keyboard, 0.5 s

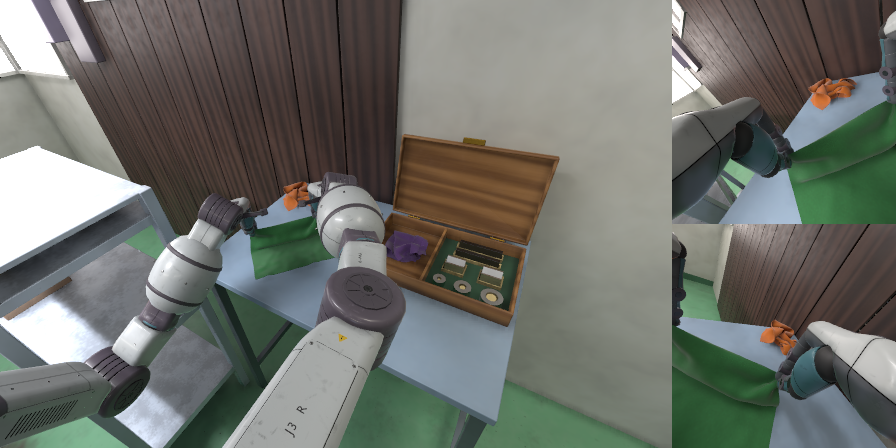R -112 622 862, -16 97 20, -26 -24 93, 0, tips 20 51 152, 29 62 154, 4 59 154. L -324 620 798, 2 97 26, 28 24 -93, 0, tips 20 -46 154, 31 -61 154, 4 -58 153. Base. Camera 1554, -5 61 79, 100 8 0

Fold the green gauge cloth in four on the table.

R> d11 f5 s37 k2 l1 L> d11 f5 s36 k2
